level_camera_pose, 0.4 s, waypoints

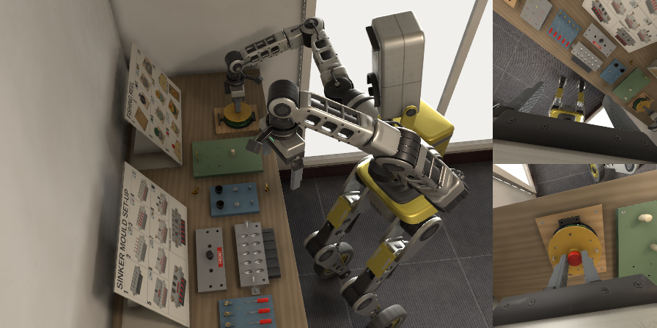R -74 1266 1387, 0 100 0, 13 0 -99, 25. L 52 863 735, 0 100 0, -50 0 86, 110. Base. Camera 2166, -2 76 65, 100 3 0
R481816597500600500513500401025 L513716434500600500450500586110 B500500500

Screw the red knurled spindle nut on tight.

R481816597500600500427500431000
